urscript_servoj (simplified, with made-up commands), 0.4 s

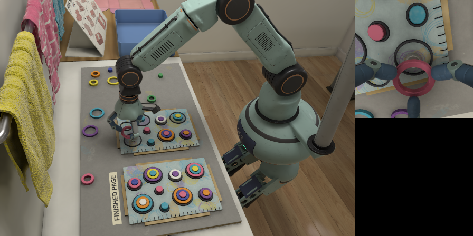R joints 3 29 94 1 46 -43, 509 -24 63, 1 1 -100, 78 63 1, 48, tips 0 -32 134, 27 16 134, -28 16 133. Torso joints 212. Base. Camera 638 716 839, -28 -68 -68, -95 30 9
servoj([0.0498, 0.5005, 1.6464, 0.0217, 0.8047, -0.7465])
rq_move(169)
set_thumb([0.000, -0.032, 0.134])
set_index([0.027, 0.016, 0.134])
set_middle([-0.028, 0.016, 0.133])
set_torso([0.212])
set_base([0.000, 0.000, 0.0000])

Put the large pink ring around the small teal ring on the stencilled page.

servoj([0.1351, 0.3277, 1.9807, 0.0476, 0.6540, -0.8534])
rq_move(196)
set_thumb([0.000, -0.028, 0.132])
set_index([0.023, 0.014, 0.132])
set_middle([-0.022, 0.013, 0.131])
